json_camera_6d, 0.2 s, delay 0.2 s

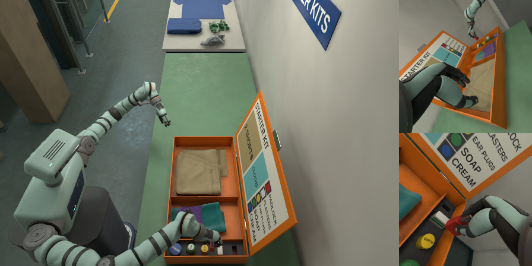R 54 454 1036, 5 73 68, 99 3 -11, 13, tips 13 25 105, 17 50 106, 3 51 105. L -193 -53 1385, 16 80 58, -62 -38 69, 32, tips 13 -17 104, 18 -62 105, 3 -62 105. Base. Camera 1238, 0 -67 -74
{"right": {"position": [0.054, 0.454, 1.036], "rotation": [0.096, -0.684, 0.723, 0.994, 0.026, -0.107], "gripper": 0.013, "thumb": [0.013, 0.025, 0.105], "index": [0.017, 0.050, 0.106], "middle": [0.003, 0.051, 0.105]}, "left": {"position": [-0.193, -0.053, 1.385], "rotation": [-0.767, 0.473, -0.433, -0.621, -0.378, 0.687], "gripper": 0.032, "thumb": [0.013, -0.017, 0.104], "index": [0.018, -0.062, 0.105], "middle": [0.003, -0.062, 0.105]}, "base": [0.000, 0.000, 0.000]}

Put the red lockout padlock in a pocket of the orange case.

{"right": {"position": [0.061, 0.456, 1.041], "rotation": [0.095, -0.683, 0.725, 0.994, 0.031, -0.101], "gripper": 0.000, "thumb": [0.015, 0.049, 0.097], "index": [0.017, 0.034, 0.099], "middle": [0.004, 0.046, 0.102]}, "left": {"position": [-0.186, -0.051, 1.389], "rotation": [-0.767, 0.468, -0.439, -0.623, -0.380, 0.684], "gripper": 0.032, "thumb": [0.013, -0.017, 0.104], "index": [0.018, -0.062, 0.105], "middle": [0.003, -0.062, 0.105]}, "base": [0.066, 0.011, 0.000]}
